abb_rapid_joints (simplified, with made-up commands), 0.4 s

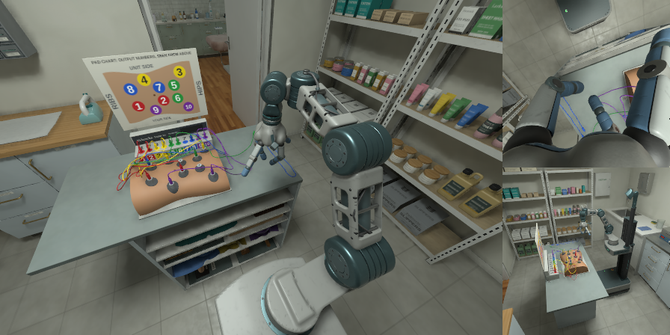R joints 88 -86 23 67 -57 90 30, 458 -117 1104, 0 0 -100, 91 41 0, 19, tips 0 -19 157, 124 0 138, 0 19 158, -125 0 138. Torso joints 592. Base. Camera 15 132 1566, 65 -27 -71, -38 -93 0
MoveAbsJ [87.7,-85.6,23.2,66.9,-56.7,89.9,30.4], v10, fine, tool0;
g_MoveTo 18.8;
Set_thumb [0.0,-18.8,157.5];
Set_index [124.2,0.0,138.0];
Set_middle [0.0,18.9,157.8];
Set_ring [-124.6,0.0,137.6];
Set_torso [591.6];
Set_base [0.0,0.0,0.0];

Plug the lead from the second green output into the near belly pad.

MoveAbsJ [87.8,-85.7,23.1,67.0,-56.7,89.9,30.4], v300, fine, tool0;
g_MoveTo 18.4;
Set_index [123.6,0.0,138.5];
Set_middle [0.0,18.5,157.6];
Set_ring [-124.8,0.0,137.9];
Set_base [114.6,0.0,0.0];
